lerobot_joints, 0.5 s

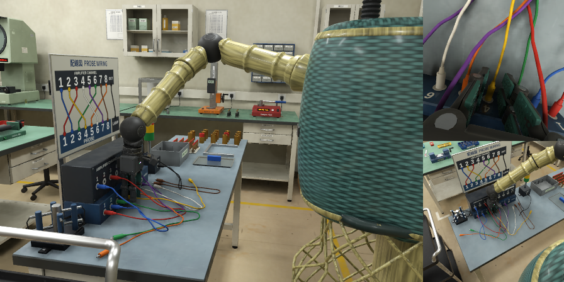R joints 108 24 47 100 -81 -51 66, 743 -66 44, 5 1 -100, -3 100 1, 27. Torso joints 687. Base. Camera 256 945 492, 19 -95 -22, -98 -21 3
{"j1.pos": 107.6, "j2.pos": 23.8, "j3.pos": 46.8, "j4.pos": 100.3, "j5.pos": -80.8, "j6.pos": -51.4, "j7.pos": 66.3, "grip.pos": 24, "t1.pos": 687.4, "forward.pos": 0.0, "left.pos": 0.0, "turn_left.pos": 0.0}

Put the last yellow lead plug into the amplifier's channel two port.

{"j1.pos": 111.4, "j2.pos": 25.6, "j3.pos": 48.8, "j4.pos": 102.5, "j5.pos": -78.2, "j6.pos": -54.7, "j7.pos": 65.3, "grip.pos": 24, "t1.pos": 687.9, "forward.pos": 0.0, "left.pos": 0.0, "turn_left.pos": 0.0}
